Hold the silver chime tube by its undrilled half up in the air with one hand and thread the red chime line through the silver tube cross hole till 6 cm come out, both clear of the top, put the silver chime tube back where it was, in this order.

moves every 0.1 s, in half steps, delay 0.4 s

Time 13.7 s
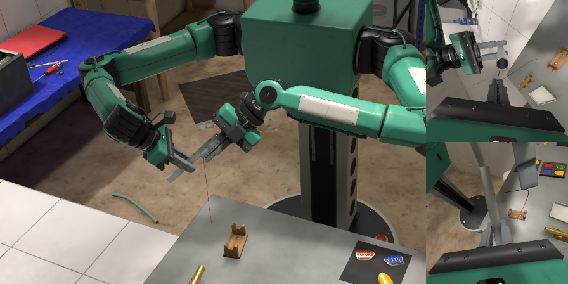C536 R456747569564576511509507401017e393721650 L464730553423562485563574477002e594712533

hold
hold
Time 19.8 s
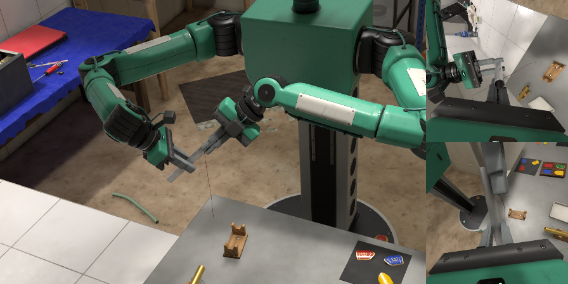C536 R456747569564576511509507401017e393721650 L465732563423564496563574476002e592713533

hold
hold
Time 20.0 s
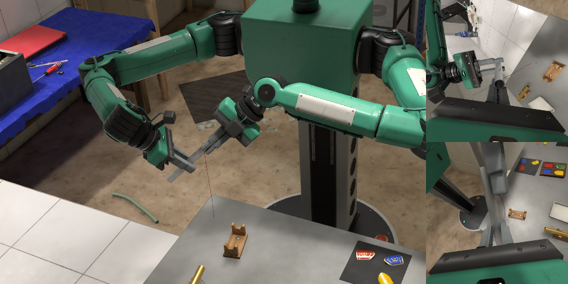C536 R456747569564576511509507401017e393721650 L465732563423564496563574476002e592713533

L501498503500500500518
hold
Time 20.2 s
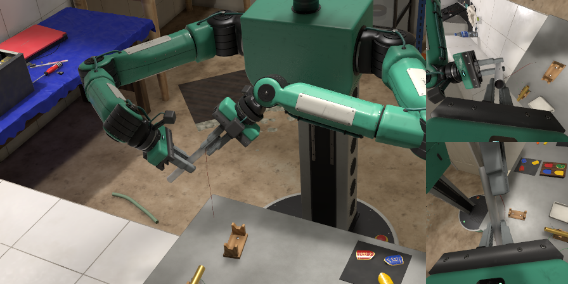C536 R456747569564576511509507401017e393721650 L465732563423564496563574476012e592713533

hold
hold
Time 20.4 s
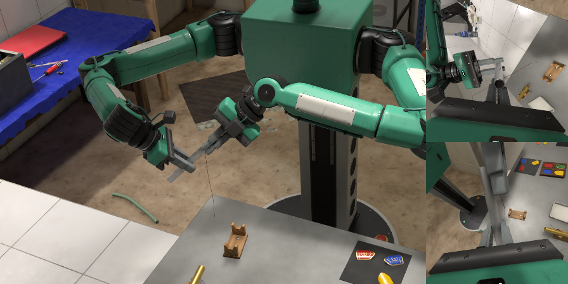C536 R456747568564576511509507401017e393721650 L465732563423564496563574476004e592713533

L503498503500500500511
L503500505
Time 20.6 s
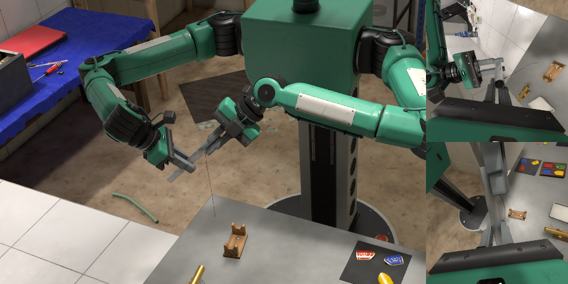C536 R456747568564576511509507401017e393721650 L465732563423564496563574476022e592713533

L503502511
L502504521
